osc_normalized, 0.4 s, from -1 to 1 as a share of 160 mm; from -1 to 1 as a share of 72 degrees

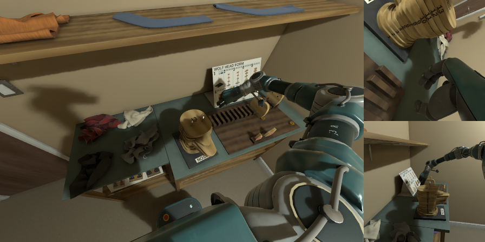R 534 -453 173, 40 0 -92, 0 100 0, 28, tips 15 25 124, 24 68 125, 6 68 125, -10 40 66, -21 39 59. Base. Head -20 53. Camera 123 -29 719, 56 -20 -80, -34 -94 0

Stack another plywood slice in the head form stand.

[-0.001, -0.009, -0.004, 0.000, 0.000, 0.000, 0.42, 0.000, 0.000, 0.000, 0.000, 0.000, 0.000, 0.000, 0.000, 0.000, 0.000, 0.000, 0.000, 0.000, 0.000, 0.000, -0.035, -0.259, 0.000, 0.000, 0.000]
